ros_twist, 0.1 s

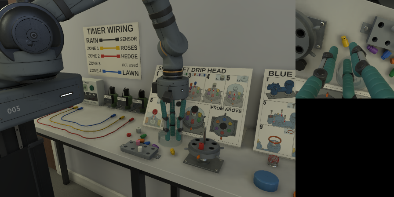R 348 358 70, 1 -1 -100, -53 -85 1, 27. Base. Camera 614 -211 388, -52 81 -28, 85 53 -4

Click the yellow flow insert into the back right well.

twist: {linear: {x: -0.006, y: -0.002, z: -0.041}, angular: {x: 0.01, y: 0.02, z: 0.12}}
gripper: {position: 0.027}
cmd_vel: {linear: {x: 0.000, y: 0.000}, angular: {z: 0.00}}
